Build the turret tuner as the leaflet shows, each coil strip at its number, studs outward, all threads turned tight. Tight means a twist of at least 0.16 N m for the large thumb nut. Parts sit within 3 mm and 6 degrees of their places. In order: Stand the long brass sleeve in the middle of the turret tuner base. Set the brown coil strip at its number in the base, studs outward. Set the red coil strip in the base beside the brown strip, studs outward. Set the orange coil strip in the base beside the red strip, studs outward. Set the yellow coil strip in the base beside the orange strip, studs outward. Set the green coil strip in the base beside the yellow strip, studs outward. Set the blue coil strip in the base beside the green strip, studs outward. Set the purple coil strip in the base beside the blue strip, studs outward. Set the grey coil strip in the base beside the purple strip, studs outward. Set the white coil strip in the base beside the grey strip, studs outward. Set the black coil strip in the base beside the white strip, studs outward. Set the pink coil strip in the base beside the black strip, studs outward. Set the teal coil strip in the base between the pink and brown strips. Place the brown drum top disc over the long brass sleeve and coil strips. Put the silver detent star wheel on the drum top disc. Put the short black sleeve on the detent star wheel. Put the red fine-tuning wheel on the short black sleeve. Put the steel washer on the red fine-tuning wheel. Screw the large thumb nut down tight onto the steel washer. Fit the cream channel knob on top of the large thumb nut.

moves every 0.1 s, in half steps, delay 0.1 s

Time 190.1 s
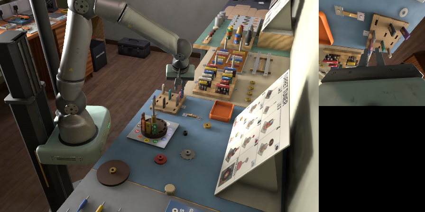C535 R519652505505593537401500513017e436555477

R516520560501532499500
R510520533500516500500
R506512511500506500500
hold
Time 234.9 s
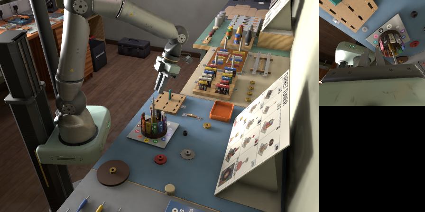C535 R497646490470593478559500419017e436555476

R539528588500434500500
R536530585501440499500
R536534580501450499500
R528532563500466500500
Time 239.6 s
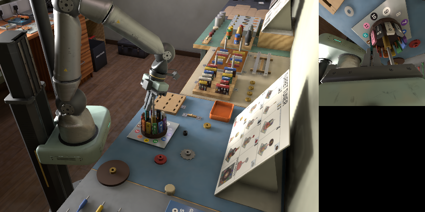C535 R483657469469593478558500419004e426553472

R500512500
hold
hold
hold
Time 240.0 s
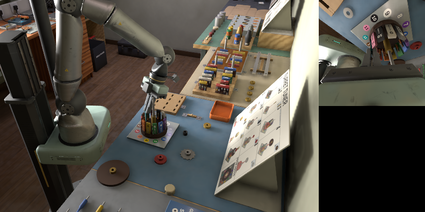C535 R483659469469593478558500419004e427553472

hold
hold
R500500500500500500510
hold
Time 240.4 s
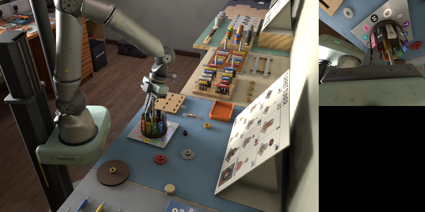C535 R483659469469593478558500419010e427553472

R500498500
R500486500
R499470499501500499500
R485450490503500494500
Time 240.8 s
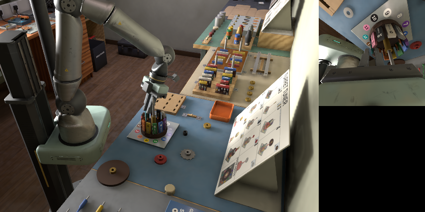C535 R483657469469593478558500419014e426553472

R466440477504502493504
R453466443509502489500
R450502409511500486507
R452518391512500483500
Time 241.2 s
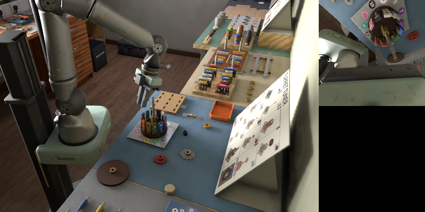C535 R475648459476596484558500418025e406551471

R457522385512500483506
R460522385513500482500
R462520384512500480506
R462522384509500483500
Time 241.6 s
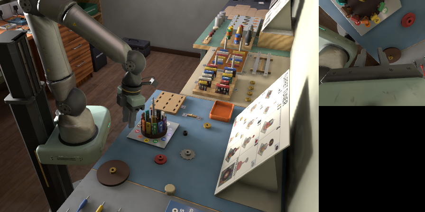C535 R467652437488599493558501418031e399552471

R463528385509500486500
R467540398507500490500
R471552413503500494500
R484550443
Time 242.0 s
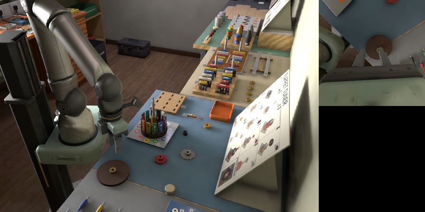C535 R458659413499600500558501418037e405551468

R495540474497500500503
R499524493
hold
hold
